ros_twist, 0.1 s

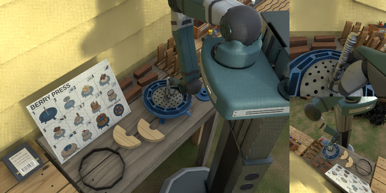R 201 -302 73, 42 -8 -90, -17 -98 1, 23, tips 15 27 124, 21 64 125, 4 66 125. Base. Camera 401 710 1153, -6 -68 -73, -100 9 -1

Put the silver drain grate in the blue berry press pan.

twist: {linear: {x: 0.000, y: 0.000, z: 0.000}, angular: {x: 0.00, y: 0.00, z: 0.00}}
gripper: {position: 0.026}
thumb: {thumb_x: -0.005, thumb_y: -0.059, thumb_z: 0.010}
index: {index_x: 0.000, index_y: 0.041, index_z: 0.005}
middle: {middle_x: 0.001, middle_y: 0.031, middle_z: 0.005}
cmd_vel: {linear: {x: 0.000, y: 0.000}, angular: {z: 0.00}}
